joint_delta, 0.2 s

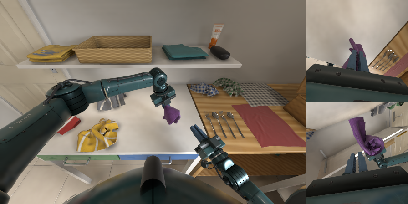R joints -29 35 -11 121 -161 -11 -170, 400 -193 956, 90 44 6, -45 89 9, 9. L joints 79 7 -86 74 79 -72 89, 518 -73 969, 11 -26 -96, 37 -88 29, 8. Torso joints 457. Base. Head 0 43. Camera 112 0 1391, 73 0 -68, 0 -100 0

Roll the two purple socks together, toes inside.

R500500501501500501500501 L484589511600495562492497 B500500500 E501499
